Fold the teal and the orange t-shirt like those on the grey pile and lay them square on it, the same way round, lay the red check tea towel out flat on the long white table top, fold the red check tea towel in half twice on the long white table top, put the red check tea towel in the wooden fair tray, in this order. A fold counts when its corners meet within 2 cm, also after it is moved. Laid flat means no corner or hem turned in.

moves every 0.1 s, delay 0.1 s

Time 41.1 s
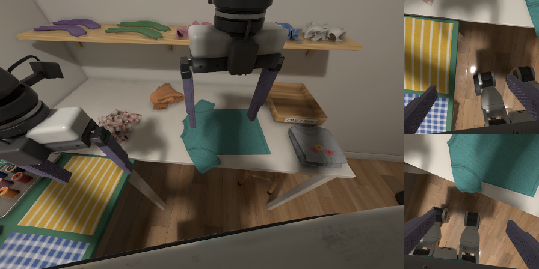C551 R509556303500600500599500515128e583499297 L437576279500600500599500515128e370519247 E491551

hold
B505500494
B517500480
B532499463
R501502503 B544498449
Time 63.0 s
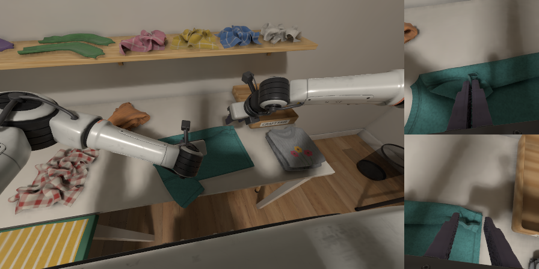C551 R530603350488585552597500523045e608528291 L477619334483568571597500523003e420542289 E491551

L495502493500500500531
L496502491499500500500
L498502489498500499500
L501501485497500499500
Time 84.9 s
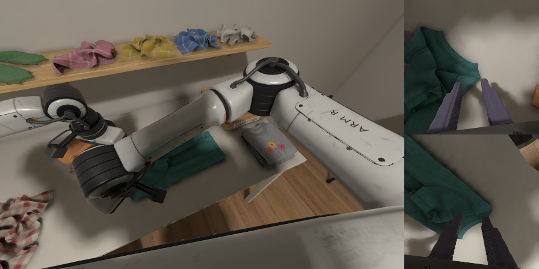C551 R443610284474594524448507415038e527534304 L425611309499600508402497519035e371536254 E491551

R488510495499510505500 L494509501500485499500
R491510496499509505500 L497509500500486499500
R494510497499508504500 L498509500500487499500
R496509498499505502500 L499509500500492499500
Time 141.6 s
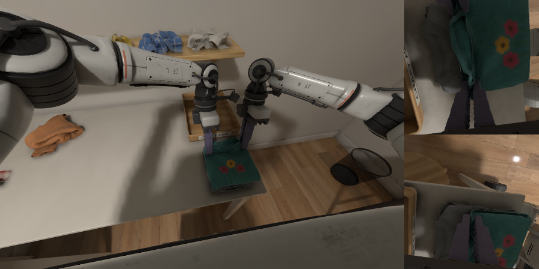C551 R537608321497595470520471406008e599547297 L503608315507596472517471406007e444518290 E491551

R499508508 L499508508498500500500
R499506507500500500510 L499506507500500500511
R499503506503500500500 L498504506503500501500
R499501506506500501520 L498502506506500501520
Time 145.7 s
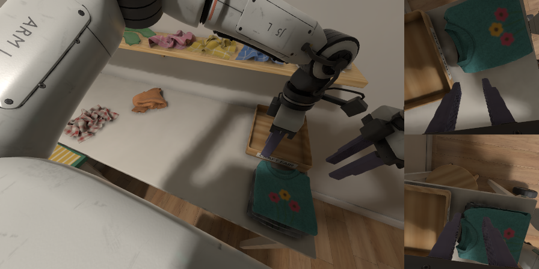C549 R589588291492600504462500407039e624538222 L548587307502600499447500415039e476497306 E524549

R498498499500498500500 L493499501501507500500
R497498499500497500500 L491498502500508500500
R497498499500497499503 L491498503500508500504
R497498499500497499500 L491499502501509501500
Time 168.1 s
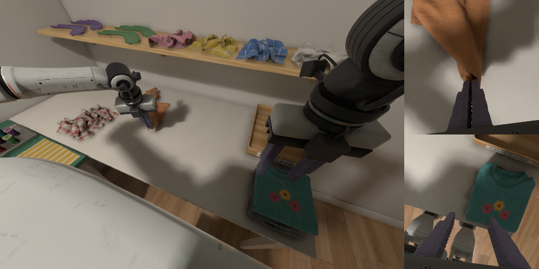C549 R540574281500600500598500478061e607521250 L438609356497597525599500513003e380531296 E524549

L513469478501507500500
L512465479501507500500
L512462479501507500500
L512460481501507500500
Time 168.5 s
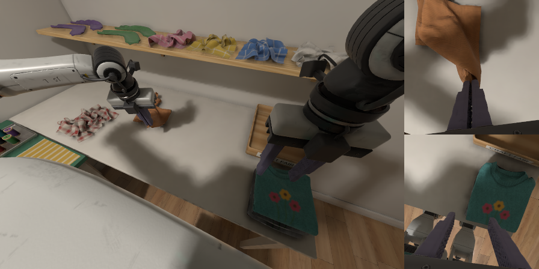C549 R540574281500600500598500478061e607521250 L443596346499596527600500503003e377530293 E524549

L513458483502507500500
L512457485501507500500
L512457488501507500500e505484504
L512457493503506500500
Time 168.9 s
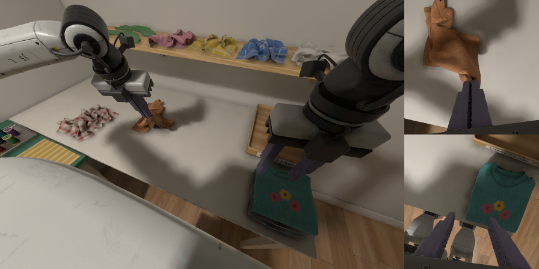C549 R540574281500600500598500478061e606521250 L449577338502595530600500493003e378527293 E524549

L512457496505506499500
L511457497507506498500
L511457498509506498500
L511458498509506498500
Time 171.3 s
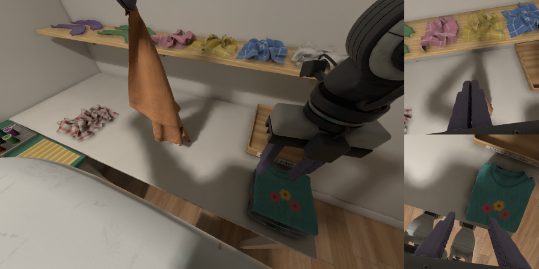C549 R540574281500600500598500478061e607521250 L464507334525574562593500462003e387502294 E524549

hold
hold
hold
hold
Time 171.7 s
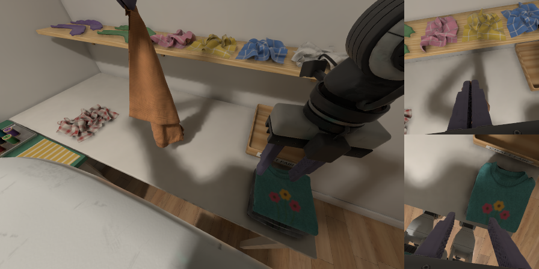C549 R540574281500600500598500478061e607521250 L464507334525574562593500462003e387502294 E524549

hold
hold
hold
hold
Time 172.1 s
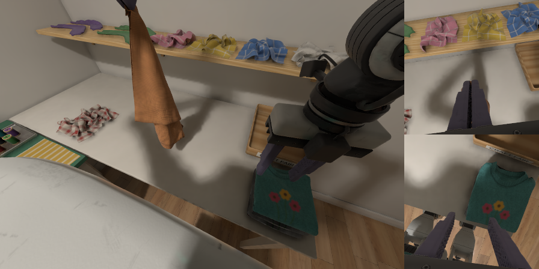C549 R540574281500600500598500478061e607521250 L464507334525574562593500462003e387502294 E524549

hold
hold
hold
hold
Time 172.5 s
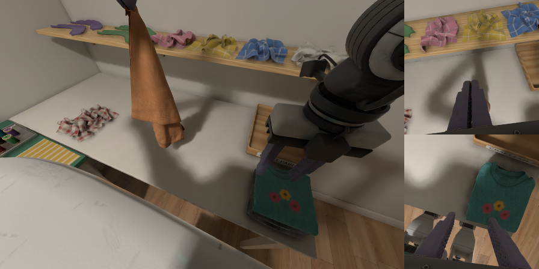C549 R540574281500600500598500478061e607521250 L464507334525574562593500462003e387502294 E524549

hold
hold
hold
hold
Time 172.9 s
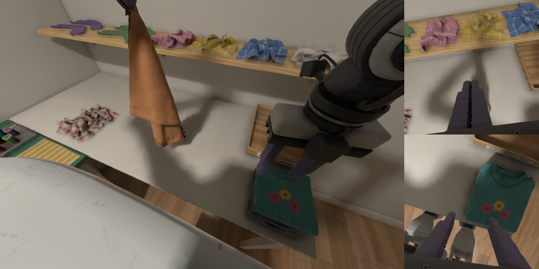C549 R540574281500600500598500478061e607521250 L464507334525574562593500462003e387502294 E524549

hold
hold
hold
hold
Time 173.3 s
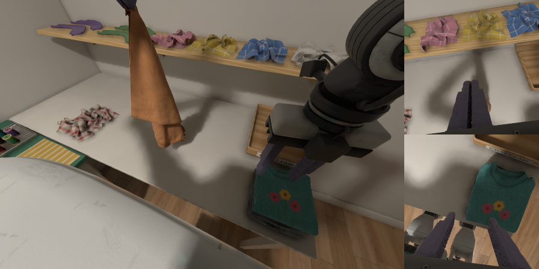C549 R540574281500600500598500478061e607521250 L464507334525574562593500462003e387502294 E524549

hold
hold
hold
hold
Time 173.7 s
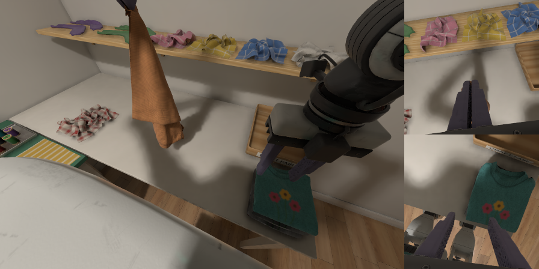C549 R540574281500600500598500478061e607521250 L464507334525574562593500462003e387502294 E524549

hold
hold
L501499500499498498500
L501499500498495496500
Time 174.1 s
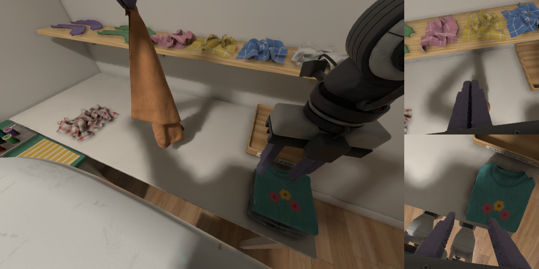C549 R540574281500600500598500478061e607521250 L464507334525574562593500462003e387502294 E524549

L501499499497493495500
L501498499497492495500
L501498499496492494500
L502498499496491493500
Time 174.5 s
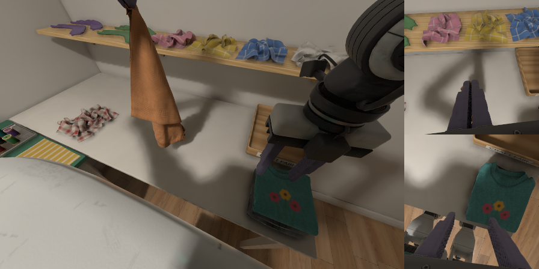C549 R540574281500600500598500478061e607521250 L465506334524575562596492471003e388501294 E524549

L502498499496490493500
L502498498496490493500
L502498498496489492500
L502498499495488492500
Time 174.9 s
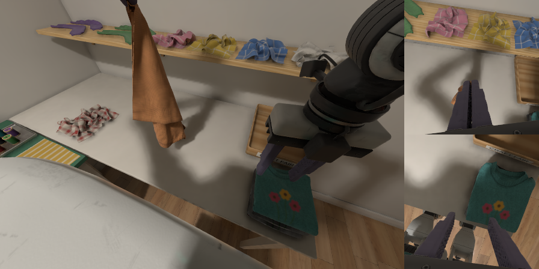C549 R540574281500600500598500478061e606521250 L465505333523576560597481486003e389499295 E524549

L502498499495488491500
L502498498495487491500
L502498498495487491500
L502498499495487490500e502494497
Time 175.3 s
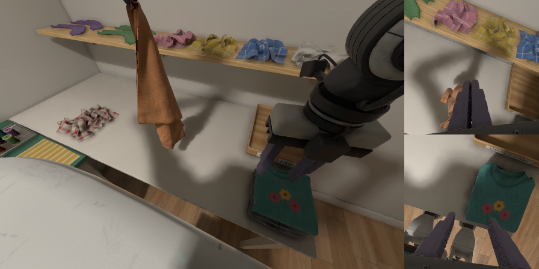C549 R540574281500600500598500478061e606521250 L466505332522578559594468506003e391497295 E524549

L502498499495486490500
L502498498494486490500
L503499498494486490500
L503498498494486490500
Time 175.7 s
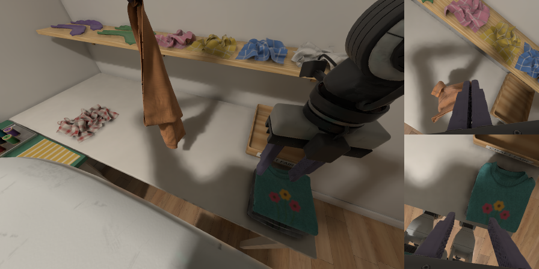C549 R540574281500600500598500478061e607521250 L467504332522579557585456528003e392495294 E524549

L502498498494486490500
L502498498494485489500
L502499498495485490500
L503499498496485491500
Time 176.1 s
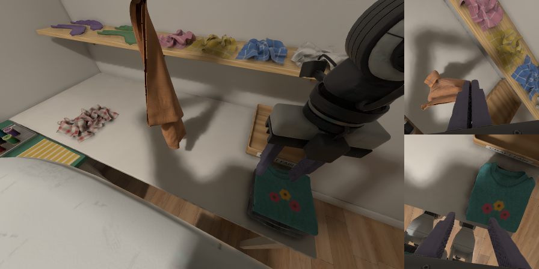C549 R540575281500600500598500478061e607521250 L468503331522581554569447550002e393494294 E524549

L503499498495484491500
L502499499495484490500e502494496
L502499499495485490500
L502498498496485491500
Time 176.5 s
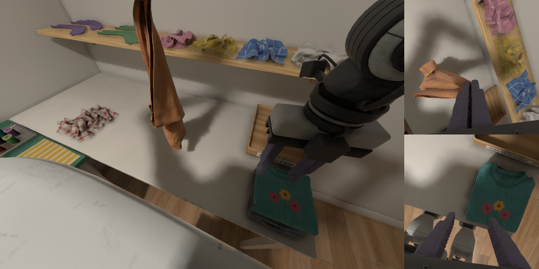C549 R540575281500600500598500478061e606521250 L469503330521582553547444568002e394492293 E524549

L502499498496485491500
L503499498495486491500
L502499498495486492500
L502499499496486492500
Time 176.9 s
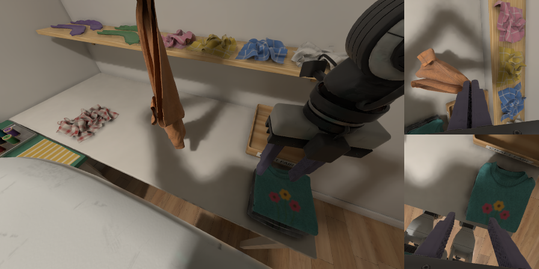C549 R540574281500600500598500478061e606521250 L470502330521583552522444580002e395490293 E524549

L502499499496487492500
L502499498496488492500
L502500498496488493500
L502500499497488493500
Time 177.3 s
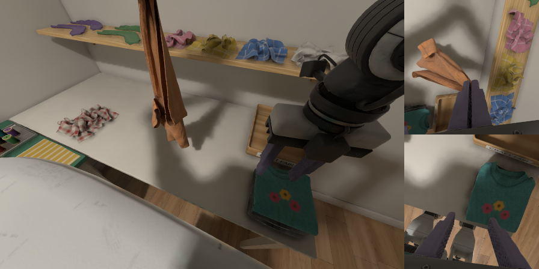C549 R540574281500600500598500478061e607521250 L471502329520584551499448586002e396489293 E524549

L502500499497489494500
L501500499497490494500e500496496
L501500499497491494500
L501499499497492495500
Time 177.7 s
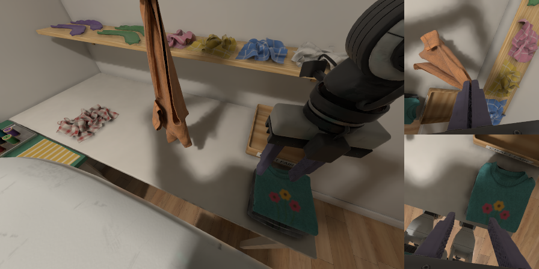C549 R540574281500600500598500478061e606521250 L472502328520584550479454586002e397488292 E524549

L501500499498493495500
L501500499498494496500
L500499499499496498500
hold
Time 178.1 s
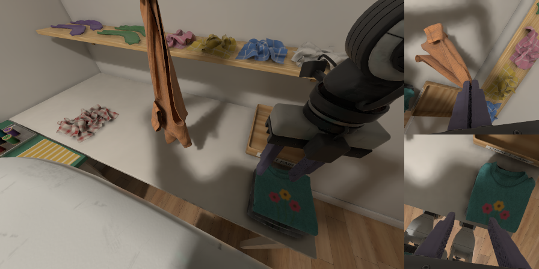C549 R540575281500600500598500478061e606521250 L472502328521585549467459585002e397487291 E524549

hold
hold
hold
hold
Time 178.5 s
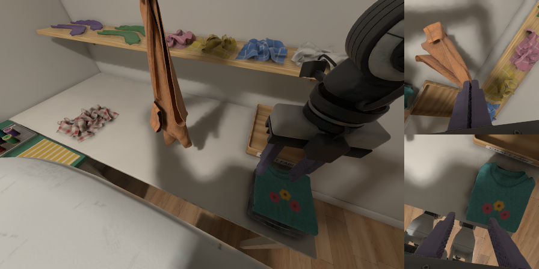C549 R540575281500600500598500478061e607521250 L472502328520585549466459585002e397487291 E524549

hold
hold
hold
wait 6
R499499501500503502500 L501500500500499499500
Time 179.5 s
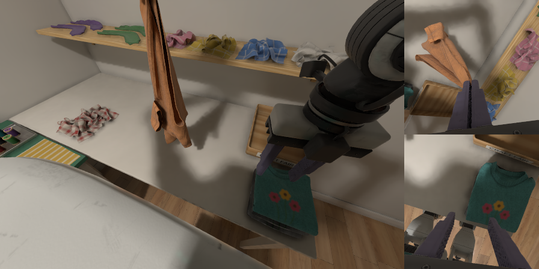C549 R540575281500600500598500478061e607521250 L472502328520585549466459585002e397487291 E524549

R499498503499506503503 L501500500499497498500
R499498504499508503500 L501501500499496498500
R498498505499509504500 L502501500499497498500
R497497505498510504500 L502500499499496498500
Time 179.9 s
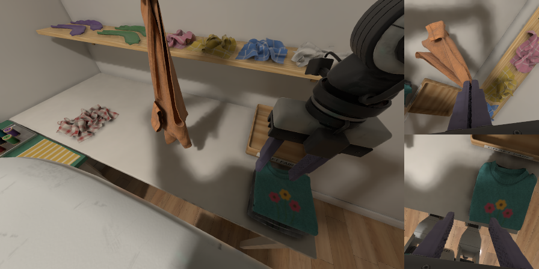C549 R539574283496600499595503469064e607522250 L473502328520585549461461584002e397487291 E524549

R498497505498511505500 L502500499499496498500
R498497506499512505500 L502500499499496497500
R497497506499512505504 L502500499499495497500
R496496506498513505500 L502500499499495497500
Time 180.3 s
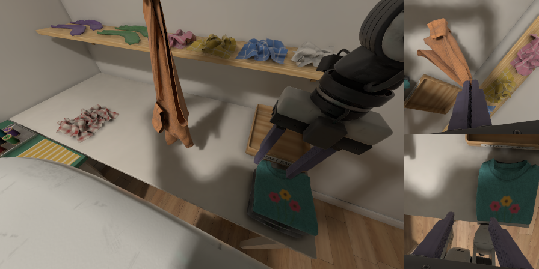C549 R538572285489599498588509453068e608523249 L474502327520585549455464582002e397487291 E524549

R497495507498514506500 L502501499499495497500
R497495507498514506500 L502501499499494497500
R496495507498514506505 L502500499499494497500
R496495507498515507500 L502500499498494496500
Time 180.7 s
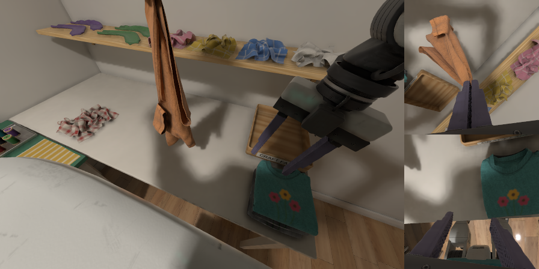C549 R537570288480598498575514436072e609524247 L475503327520585549446467578002e398486291 E524549

R496495508498516507500 L502501499498494496500
R496495508498516507500 L503501499499494496500
R495494507498516507505 L503501499499494497500
R495493507498517507500e505498493 L502500499498493497500
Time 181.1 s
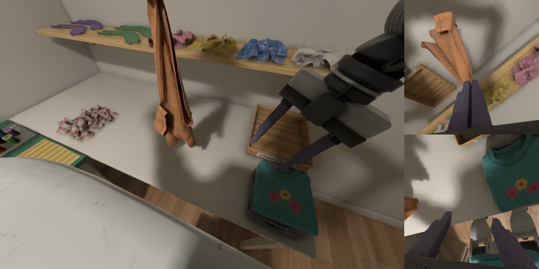C549 R535568291469595501556519419077e611525245 L476503327520585549438472573002e398486291 E524549

R495493508498517507500 L502500498498493496500
R495494508498517507500 L503501498499494496500
R494494507498517507504 L503501499499494496500
R494493507499516509500 L503500499498493496500
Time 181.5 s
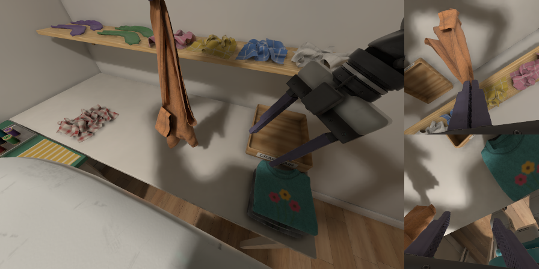C549 R533565295461592507531521407082e613525243 L477504326520585549429478567002e399485291 E524549

R495492507499515510500 L503500499498493496500
R495492507499515510500 L503500499499494496500
R494493507499515510500 L502501499499494496500
R494493507499514511500 L502501499499494496500e500497496
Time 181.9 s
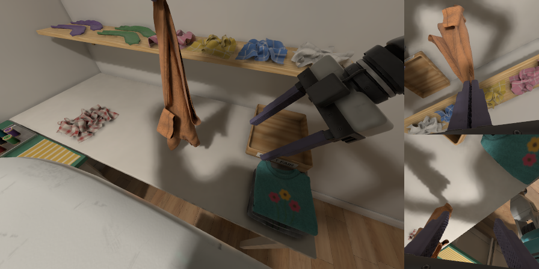C549 R530562298450585516505522403082e616527239 L478504326520585549422484560002e399484291 E524549

R494492506499514511503 L503501499498494497500
R494492506499514510500 L503500499498494497500
R494492506499514509504 L502500499499494497500
R494492506499514509500 L502501499499494496500
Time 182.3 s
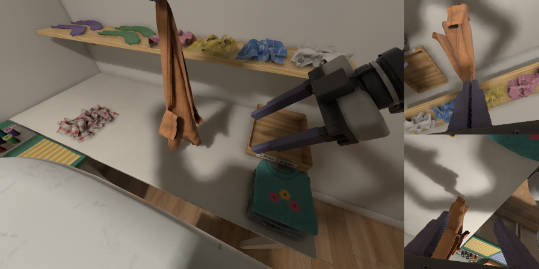C549 R527559301442577527481519404086e619529234 L479504325520585549416490553002e400483290 E524549

R494492506499513509500 L502501499499494496500
R494493506499512509500 L502500499499494497500
R494493505500512509500e504499491 L502500499499495497500
R495493504500512509500e504497490 L502500499499495497500
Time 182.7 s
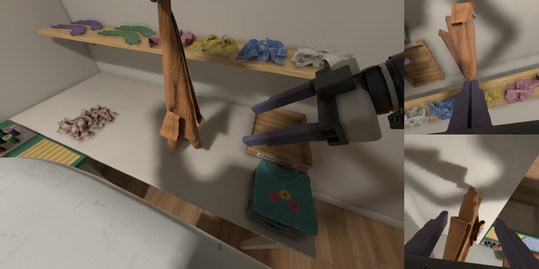C549 R525555303439570537460513409086e620530231 L480504325520585549411495546002e400483289 E524549

R495493505499511508503 L502501499499495497500
R495493505499510507500 L502501499499496498500
R495493504499510507504 L502500499499496498500
R496494503499509506500 L502500499499496498500
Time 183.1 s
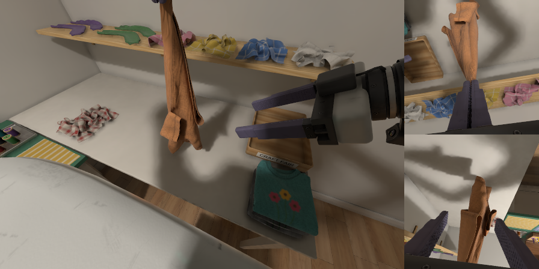C549 R522552305438563547444507417088e621529228 L481504324520585549408499540002e401482289 E524549

R496495503500508505500 L502500499499497498500
R496495503500507505500 L501500500499497498500
R496496502500506505500 L501500500499497498500
R498497501500504503500
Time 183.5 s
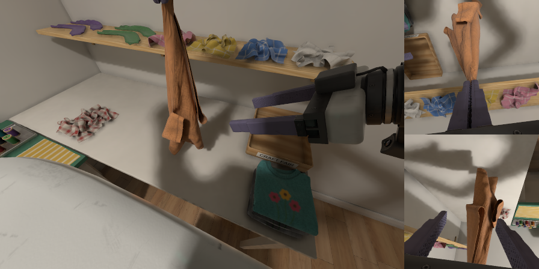C549 R521550306439558554434501425090e622528228 L482504324520585549406502535002e401481289 E524549

hold
hold
hold
hold
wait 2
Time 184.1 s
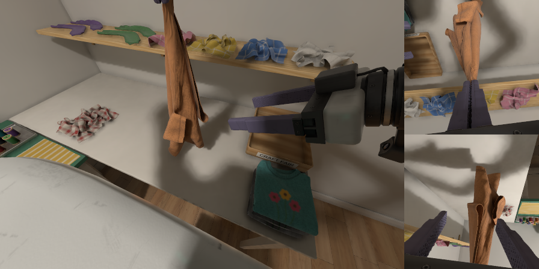C549 R520549307439557555433500426090e622528228 L482504324520585549406503534002e401481289 E524549

hold
hold
hold
hold
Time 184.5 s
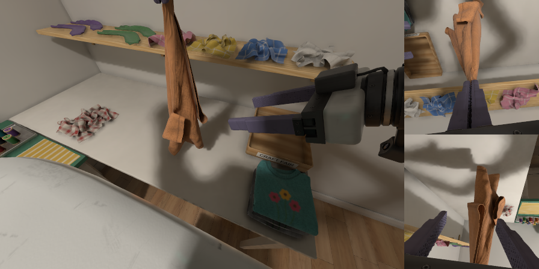C549 R520549307439557555433500426090e622528228 L482504324520585549406503534002e401481289 E524549

hold
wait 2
R496503501500501500496
R491505503501502501489
R486505503501503501500
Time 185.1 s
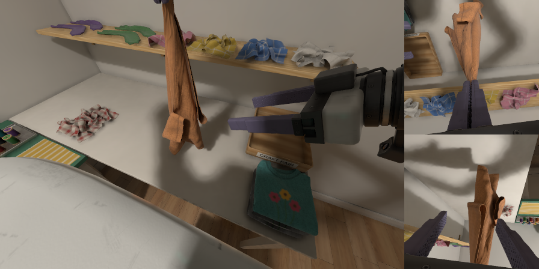C549 R520550307440557556432500427090e621528228 L482504324520585549406503534002e401481289 E524549

R485506504501503501480
R484507505502504502500
R483509506502504502491
R483509507502504502500
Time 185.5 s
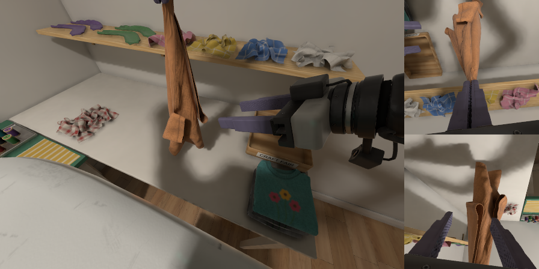C549 R514552309441555560429500430070e619528234 L482504324520585549406503534002e401481289 E524549

R483509508502504502491
R483510508502504502500e488506519
R484510509502504502500e487509519
R485509510e487511518
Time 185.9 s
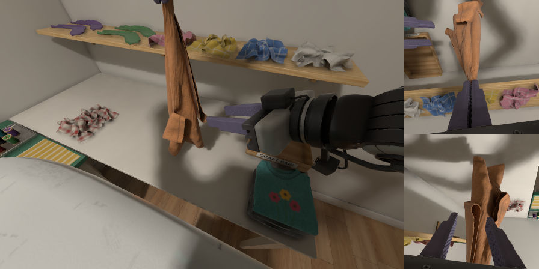C549 R506557312444551565425500434052e614531242 L482504324520585549406503534002e401481289 E524549

R487510511e488508516
R489510511
R489509512
R491508512
